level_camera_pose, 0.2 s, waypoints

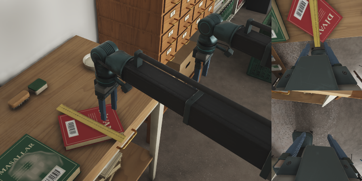R 257 777 935, 0 100 0, 53 0 85, 80. L -82 777 758, 0 100 -1, 53 0 85, 50. Camera 1776, 1 67 74, 100 -1 0
R564694484500600500553500585080 L479694439500600499553500585050

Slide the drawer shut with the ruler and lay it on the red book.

done
